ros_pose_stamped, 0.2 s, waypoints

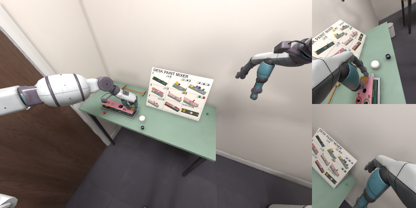R 616 -319 369, 0 0 -100, 100 0 0, 119, tips 21 -14 152, 30 130 154, 6 130 155. L 640 260 68, 2 1 -100, -31 95 0, 1, tips 11 -43 154, 34 -73 155, 9 -56 87. Base. Head 9 48. Camera 192 12 645, 67 11 -74, 16 -99 0
right_pose: {position: {x: 0.6155, y: -0.3185, z: 0.3692}, orientation: {x: 0.707, y: 0.707, z: -0.001, w: 0.001}}
right_gripper: {position: 0.1190}
right_thumb: {thumb_x: 0.0213, thumb_y: -0.0136, thumb_z: 0.1519}
right_index: {index_x: 0.0300, index_y: 0.1296, index_z: 0.1536}
right_middle: {middle_x: 0.0057, middle_y: 0.1303, middle_z: 0.1545}
left_pose: {position: {x: 0.6398, y: 0.2602, z: 0.0676}, orientation: {x: -0.159, y: 0.987, z: 0.003, w: 0.012}}
left_gripper: {position: 0.0008}
left_thumb: {thumb_x: 0.0113, thumb_y: -0.0432, thumb_z: 0.1537}
left_index: {index_x: 0.0344, index_y: -0.0730, index_z: 0.1546}
left_middle: {middle_x: 0.0087, middle_y: -0.0559, middle_z: 0.0872}
base: {forward: 0.0000, left: 0.0000, turn_left: 0.000}
head: {pan: 0.158, tilt: 0.832}

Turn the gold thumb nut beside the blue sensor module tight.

right_pose: {position: {x: 0.6160, y: -0.3186, z: 0.3690}, orientation: {x: 0.707, y: 0.707, z: -0.001, w: 0.001}}
left_pose: {position: {x: 0.6409, y: 0.2600, z: 0.0670}, orientation: {x: -0.159, y: 0.987, z: 0.003, w: 0.013}}
left_gripper: {position: 0.0000}
left_thumb: {thumb_x: 0.0095, thumb_y: -0.0516, thumb_z: 0.1521}
left_index: {index_x: 0.0362, index_y: -0.0658, index_z: 0.1526}
left_middle: {middle_x: 0.0087, middle_y: -0.0559, middle_z: 0.0869}
base: {forward: 0.0000, left: -0.0001, turn_left: 0.000}
head: {pan: 0.156, tilt: 0.833}
